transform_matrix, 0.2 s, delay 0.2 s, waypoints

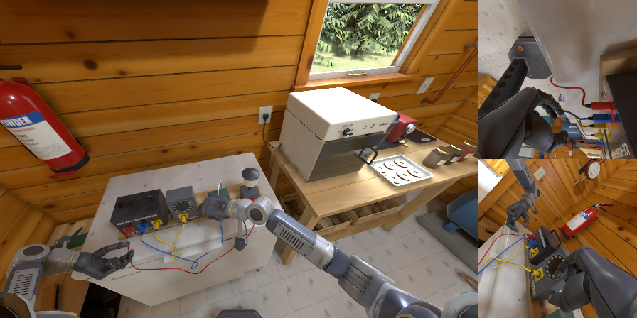R 438 126 162, 28 42 -86, 11 88 46, 15, tips 15 26 124, 15 67 126, 6 44 74, -10 40 66, -21 39 60. L 345 409 81, 52 -85 -9, 39 14 91, 26, tips 15 -26 124, 24 -67 126, 6 -68 125, -10 -40 66, -21 -39 60. Base. Head 0 42. Camera 117 2 737, 74 0 -67, 0 -100 0
right matrix: -0.954 0.109 0.278 0.438 0.223 0.880 0.420 0.126 -0.199 0.463 -0.864 0.162; gripper: 0.015; thumb: 0.015 0.026 0.124; index: 0.015 0.067 0.126; middle: 0.006 0.044 0.074; ring: -0.010 0.040 0.066; little: -0.021 0.039 0.060
left matrix: 0.763 0.386 0.518 0.345 0.505 0.143 -0.851 0.409 -0.403 0.911 -0.086 0.081; gripper: 0.026; thumb: 0.015 -0.026 0.124; index: 0.024 -0.067 0.126; middle: 0.006 -0.068 0.125; ring: -0.010 -0.040 0.066; little: -0.021 -0.039 0.060
base: 0.000 0.000 0.000
head: -0.002 0.732

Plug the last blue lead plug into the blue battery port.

right matrix: -0.955 0.109 0.275 0.408 0.221 0.881 0.419 0.101 -0.197 0.461 -0.865 0.197; index: 0.015 0.067 0.125; ring: -0.010 0.041 0.066
left matrix: 0.765 0.388 0.514 0.295 0.501 0.143 -0.854 0.409 -0.405 0.911 -0.085 0.141; gripper: 0.027; index: 0.024 -0.068 0.126; little: -0.021 -0.040 0.058
head: 0.000 0.732
